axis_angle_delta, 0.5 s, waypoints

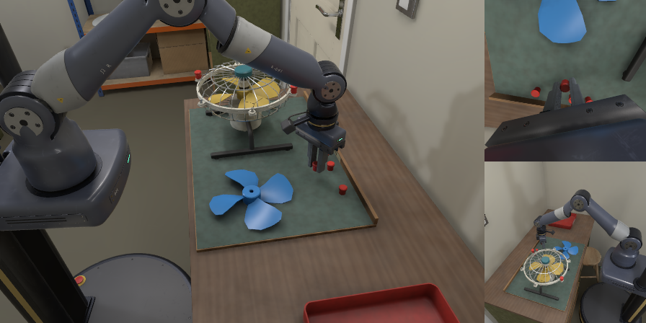R 645 51 879, 0 0 -100, -60 80 0, 18. Base. Camera 474 -633 1465, -1 77 -64, 100 -2 -4

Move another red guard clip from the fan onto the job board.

position: 0.8 -0.3 -3.5; rotation: -0.15 -0.99 0.05 0.4; gripper: 0.0
